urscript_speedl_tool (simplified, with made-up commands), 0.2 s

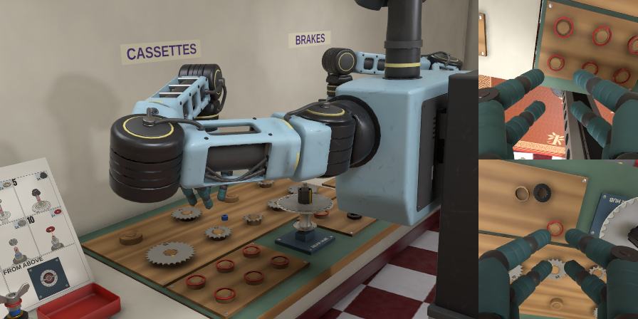R 248 319 1255, 0 100 0, -52 0 -85, 12, tips 18 -14 131, 19 14 131, -19 14 131, -19 -14 131. L -74 319 899, 0 100 0, 51 0 86, 26, tips 19 21 131, 19 -21 131, -19 -21 131, -19 21 131. Base. Camera 530, -1 27 96, 100 4 0

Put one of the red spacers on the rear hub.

right: speedl(in_tool([0.000, 0.000, 0.000, 0.00, 0.00, 0.00]), a=5)
right: rq_move(228)
right: set_thumb([0.000, 0.000, 0.000])
right: set_index([0.000, 0.000, 0.000])
right: set_middle([0.000, 0.000, 0.000])
right: set_ring([0.000, 0.000, 0.000])
left: speedl(in_tool([-0.005, 0.003, 0.004, 0.00, 0.00, 0.00]), a=5)
left: rq_move(196)
left: set_thumb([0.000, 0.000, 0.000])
left: set_index([0.000, 0.000, 0.000])
left: set_middle([0.000, 0.000, 0.000])
left: set_ring([0.000, 0.000, 0.000])
set_base([0.000, 0.000, 0.00])
